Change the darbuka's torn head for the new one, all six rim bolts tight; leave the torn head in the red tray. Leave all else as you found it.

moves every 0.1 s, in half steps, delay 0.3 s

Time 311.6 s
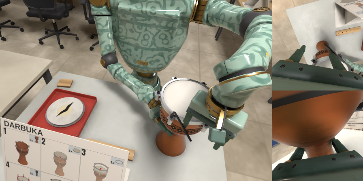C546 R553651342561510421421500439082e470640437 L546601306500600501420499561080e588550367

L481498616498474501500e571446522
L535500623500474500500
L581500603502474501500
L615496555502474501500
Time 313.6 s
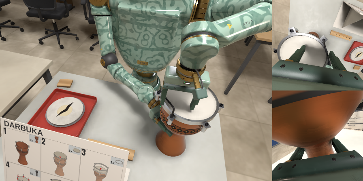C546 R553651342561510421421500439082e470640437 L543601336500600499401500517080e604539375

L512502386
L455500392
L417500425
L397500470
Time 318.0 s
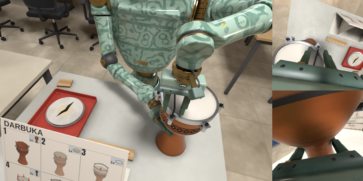C546 R553651342561510421421500439082e470640437 L533601327497599487401500517026e596540372

L501498502500504500500
L502498499506532498500
L505500496511568495500
L505500494514592492500
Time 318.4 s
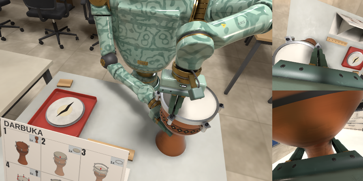C546 R553651342561510421421500439082e470640437 L533601327497599487402500517004e596540372

L505500494514598490500
L504500493510598491500
L504500493503600497500
L502500493500600500500
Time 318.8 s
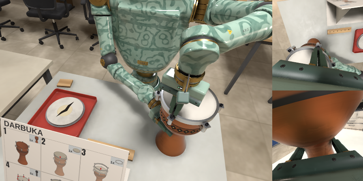C546 R553651342561511421421500439082e470640437 L534601326498600497421500562004e595545370

L502500493500602500500
L500500494500602500500
L500500492500600500500
L500500494500570500500
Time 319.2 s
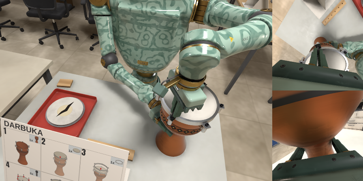C546 R553651342560511421421500439082e470640437 L535601325500600500479500598007e593551368

hold
L504502499500508500500
hold
L506502498499502498500
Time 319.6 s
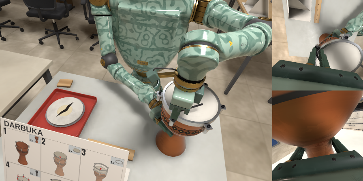C546 R553650341561511422421500438082e470640437 L534601324500600501535499594011e592556366

L504502499499518498500
L504502499500538500500
L500500500500550500500
L501498498500550500500
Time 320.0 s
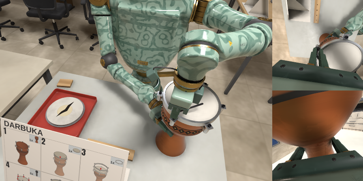C546 R553650341562510422421499438082e470640436 L534601324500600500537500593008e592556366

L499498498500536500500
hold
hold
hold
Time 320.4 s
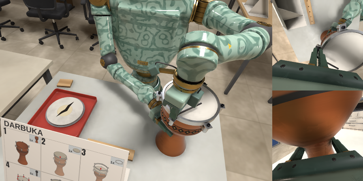C546 R553650341561511422421500438082e470640437 L534601323499600501565500576006e591559366

L502496499499514498500
L500496500499526498500
L500496500498520499500
L500496500
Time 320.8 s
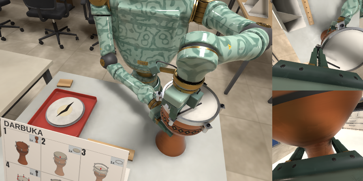C546 R553650341561510422421500438082e470640437 L534601323499600501568500573006e591560366

hold
L500496500500500500500
L500496500500502500500
L500496500500514500500
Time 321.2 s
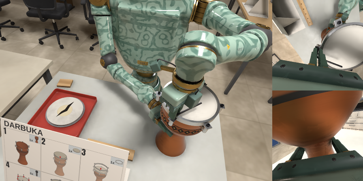C546 R553651341561510422421501438082e470640437 L533601323500600500576500565006e591561365

L498496501500524500500
L498496501500518500500
hold
hold
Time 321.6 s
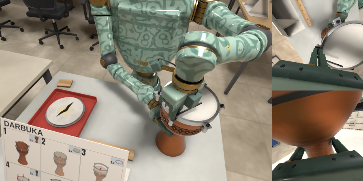C546 R553651341561510422421501438082e470640437 L533601323500600500580500559006e590561365

L501496502498514499500
L499496502498524501500
L498496501498520501500
hold
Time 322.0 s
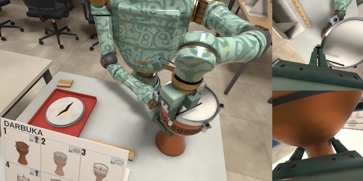C546 R553651342561510422421501438082e470640437 L533602323500600501584499554005e590562365

hold
L498496501500512500500
L498496501500524500500
L498496501498520501500
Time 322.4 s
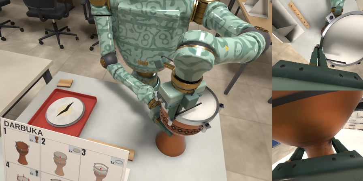C546 R553651342561510422421501439082e470640437 L533602324500600500590500544004e590563365

hold
hold
L498496501500500500500
hold
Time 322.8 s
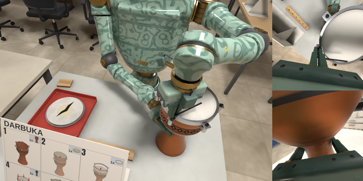C546 R553651342561510421421501439082e470640437 L533602324500600500594500533004e590563365

hold
L498496501498512501500
L498496501499524502500
L498496501501520502500
L498496501500508500500
hold
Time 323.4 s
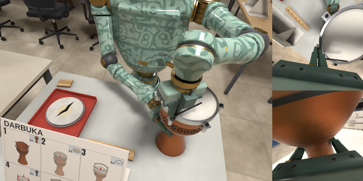C546 R553651342561510421421501439082e470640437 L533602324501600500595499530004e590564365

hold
L499496502498514501500
L499496502498524501500
L499496502500520500500
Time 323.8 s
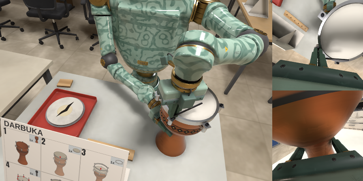C546 R553651342561510421421501439082e470640437 L533602324500600501598499521004e590564365

L499498502
hold
hold
hold
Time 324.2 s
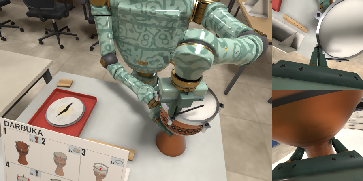C546 R553651342561510421421501439082e470640437 L533601324500600500600500509004e590565365

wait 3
L499500502501514502500
L499500502501524502500
L499500502500520500500
hold
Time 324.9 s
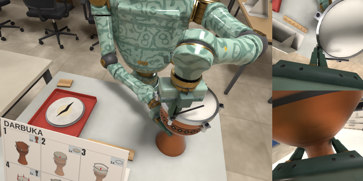C546 R553651342561510421421501439082e470640437 L533601324500600500600500508004e589565365

hold
L499498502500514500500
L499498502500524500500
L499500502501520502500
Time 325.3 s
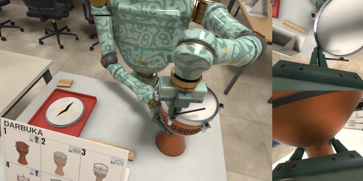C546 R553651342561510421421501439082e470640437 L533601324501600500600499497004e589566365

hold
hold
L500500500500514500500
L498500501500524500500
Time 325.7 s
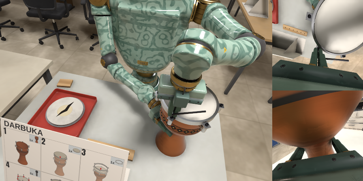C546 R553651342561510421421501439082e470640438 L533601324500600500599500485004e589567365

L498500501500520500500
hold
hold
L499500502498512501500
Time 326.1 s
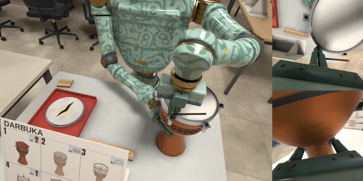C546 R553651342561510421421501439082e470640437 L533601324500600500597500474004e589568365

L499500502498524501500
L499500502500520500500
hold
hold
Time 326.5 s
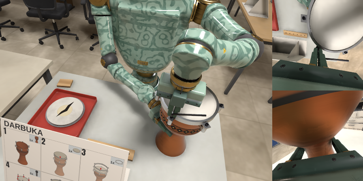C546 R552651342561510421421501439082e470640438 L532601324500600500594500467004e588568365

L499500502501514502500
L499500502501524502500
L499500502500520500500
L499500502500508500500
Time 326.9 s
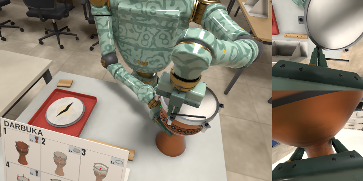C546 R552651342561510421421501439082e470640438 L532601324501600500592499460004e588569365

hold
hold
L501500502501512502500
L501500502500524500500
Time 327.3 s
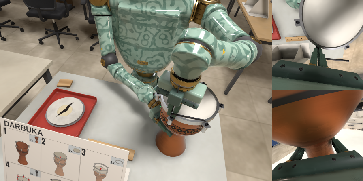C546 R552651342560510421421501439082e470640438 L532601324501600500587499450004e588570365

L500500500500520500500
hold
hold
hold
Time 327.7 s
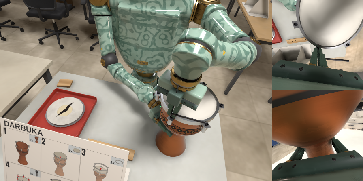C546 R552651342560511421421501439082e470640438 L533601324501600500581499441004e588570365

L499500502500514500500e504494501
L499500502500526500500
L499500502501520502500
hold
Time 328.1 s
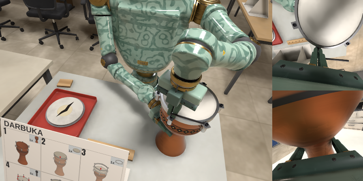C546 R552651342560511421421501439082e470640438 L533601324500600500580500440004e587571364

hold
L499498502500514500500
L499498504500526500500
L499500504500520500500
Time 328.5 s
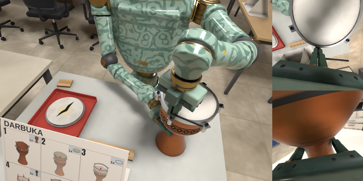C546 R552651342560511421421501439082e470641438 L533601324500600500572500431004e588570364

L501500502
hold
hold
L501500502500514500500e504492501
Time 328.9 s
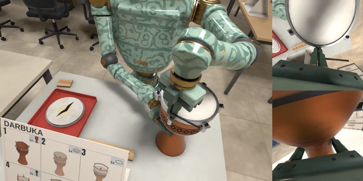C546 R552651342560511421421501439082e470641438 L532601325500600500563500422004e587571364

L501500502500524500500
L501500502500520500500e502496501
hold
hold
hold
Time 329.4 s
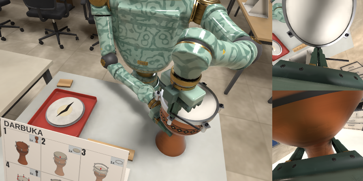C546 R552651342560510421421501439082e470640438 L532601325500600500556500417004e588570364

L499500502500512500500
L499500502500524500500
L499500502501520502500
hold
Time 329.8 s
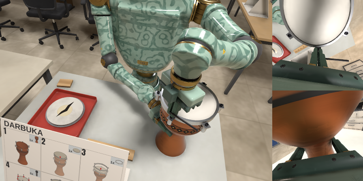C546 R552651342561510421421501439082e470640438 L533601325500600500553500415004e588570365

hold
L501500502500514500500e502494499
L499500502500526500500
L501500502500520500500
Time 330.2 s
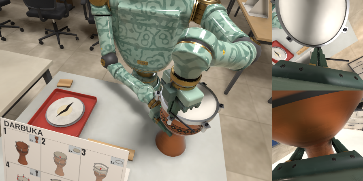C546 R552651342561510421421501439082e470640438 L532601325500600500543500410004e588571365

Le504494501
hold
L501500502
L501500502500502500500
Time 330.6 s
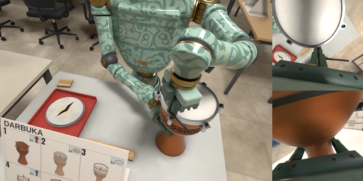C546 R552651342561510421421501439082e470640438 L532601325500600500531500405004e588570365

L499500502500514500500
L499500502500524500500
L499500502500518500500
L501500502498508501500
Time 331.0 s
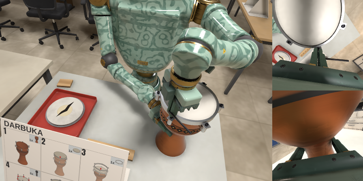C546 R553651342561510421421501439082e470640438 L532601325500600500531500405004e588569365

L501500502
hold
L501500502502502499500
L499500502501514498500
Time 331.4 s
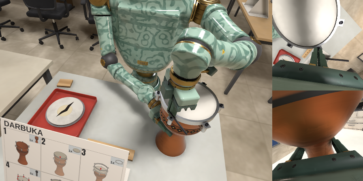C546 R553651342561510421421501439082e470640437 L532601325500600500519500402004e588570365

L499500502499524498500
L499500502500518500500
L501498502
hold
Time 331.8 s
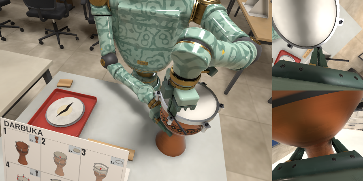C546 R553651342561510421421501439082e470640437 L532601325500600500515500401004e588570365

hold
L501498502498514501500
L501498504498526501500
L501498504500520500500
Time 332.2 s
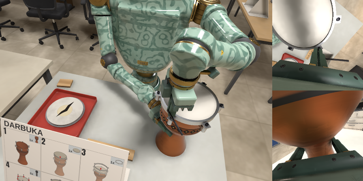C546 R553651342561510421421501439082e470640437 L532601325500600501508500400004e587571364

hold
hold
L499500502500514500500
L499498502500526500500
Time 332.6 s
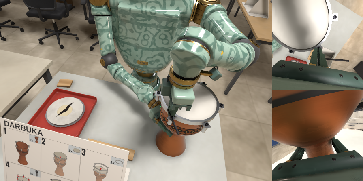C546 R553651342561510421421501439082e470640437 L532601326500600500495500400004e587572365

L499498502500520500500
hold
hold
L501500502500514500500
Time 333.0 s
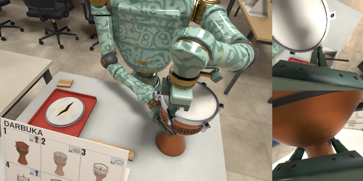C546 R553651342561510421421501439082e470640437 L532601326500600500484500401004e587573364

L501500502500526500500
L501498502500520500500
hold
L501498502
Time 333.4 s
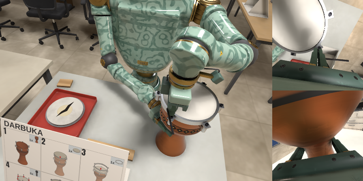C546 R553651342561510421421501439082e470640437 L532601326500600500477500403004e586574364

hold
L501498502
L501494502
L501490502
L501488502
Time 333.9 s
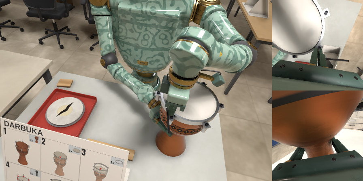C546 R553651342561510421421501439082e470640437 L532601326500600500471500404004e586574364

L501490502
hold
hold
L500498500
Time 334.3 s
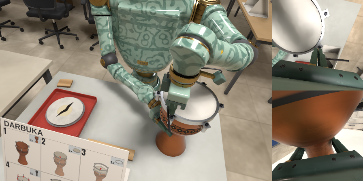C546 R553651342561510421421501439082e470640437 L532600326500600500471500404004e586573364

hold
hold
L499498498498452501500
L498498494498406501500
L500498492500384500500
